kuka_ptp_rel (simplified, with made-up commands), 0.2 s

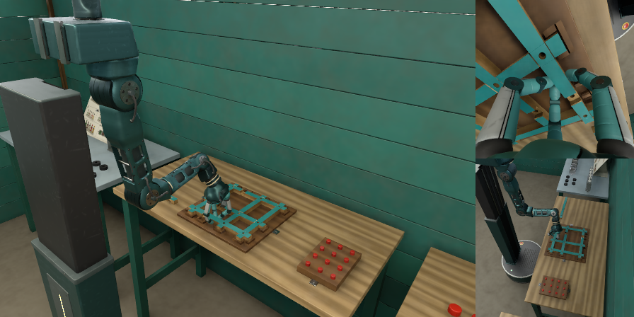R joints -3 2 96 -35 -81 -114, 424 -43 29, 0 2 -100, -46 89 2, 15, tips 0 -10 147, 24 14 153, -9 5 149. Torso joints 822. Base. Camera -446 -818 836, 71 56 -43, 62 -78 2

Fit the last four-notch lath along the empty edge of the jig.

PTP_REL {A1 -0.15, A2 -0.50, A3 0.68, A4 -0.04, A5 -0.20, A6 0.04}
GRIP(34.4)
SET_thumb({thumb_x 0.0, thumb_y -19.3, thumb_z 6.1})
SET_index({index_x 24.1, index_y 14.1, index_z 11.1})
SET_middle({middle_x -26.1, middle_y 15.1, middle_z 10.1})
